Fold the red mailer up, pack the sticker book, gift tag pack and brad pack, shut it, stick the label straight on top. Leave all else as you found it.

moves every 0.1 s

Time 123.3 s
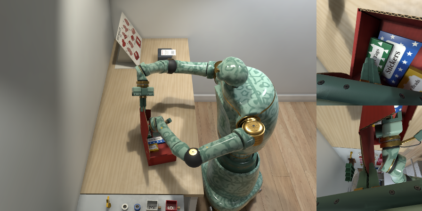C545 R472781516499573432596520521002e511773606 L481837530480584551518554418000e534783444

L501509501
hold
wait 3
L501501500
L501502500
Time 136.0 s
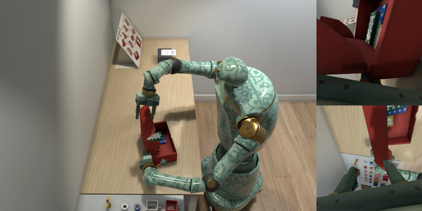C545 R474773495482590461594528521068e514750577 L472835489479531593506595470000e555813428

R497517497500499500508
R504519499
R515517502500500500512
R520515505
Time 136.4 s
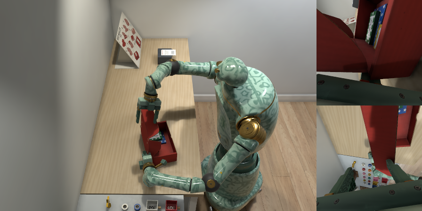C545 R478780495482590461594528521082e512755579 L472835489479531593507595470000e555813428

R519516505
R515517504
R512519503
R512522503
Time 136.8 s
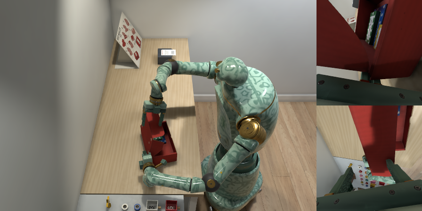C545 R484788497482590461594528521082e511759585 L472835489479531593507595470000e555813428

R511523502500500500493
R512524503
R514524503500499500490
R515525503
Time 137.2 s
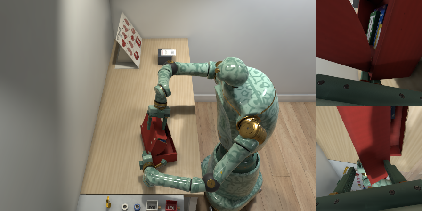C545 R489798498483590461594527521070e510764589 L472835489479531593506595470000e555813428

R517526504500500501494
R517527504500500504500
R516527504499500508496
R514525503498500510500
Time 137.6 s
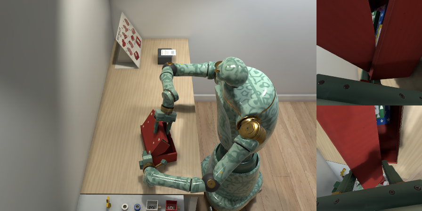C545 R496808500475588459591535520061e510770593 L472835489479531593506595470000e555813428

R513526503498500510497
R510522502498500509500
R508520501499500507500 L500500500
R506519501499500506497
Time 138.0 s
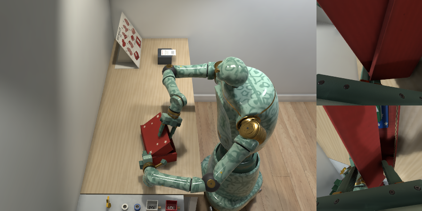C545 R501817501464583457586547519057e510777596 L472835489479531593506595470000e555813428

R506517501499500505500
R506516502
R507513502501500499504
R510511502503500490500
